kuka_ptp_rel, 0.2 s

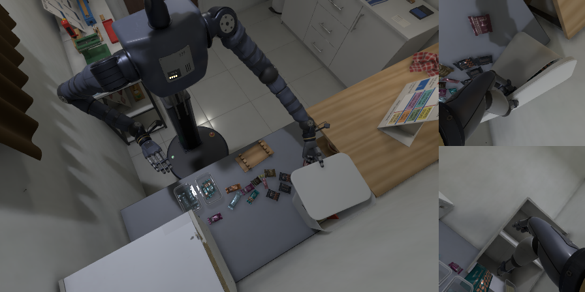R joints -53 38 -12 131 -109 -33 122, 326 -233 336, 78 4 -62, 61 13 78, 96, tips 15 -12 123, 21 106 124, 4 106 125, -13 107 122, -28 104 102. L joints 28 31 -24 39 -58 28 -94, 691 395 214, 93 -34 17, -16 6 99, 2, tips 15 -35 123, 25 -51 124, 5 -52 124, -10 -43 56, -22 -42 51. Torso joints 925. Base. Camera 744 -188 1274, -36 20 -91, 54 84 -3

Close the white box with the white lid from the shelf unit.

L: PTP_REL {A1 -0.43, A2 0.67, A3 -0.69, A4 1.58, A5 -0.34, A6 -0.71, A7 1.50}
L: GRIP(0.0)
L: SET_index({index_x -0.2, index_y 1.5, index_z -0.2})
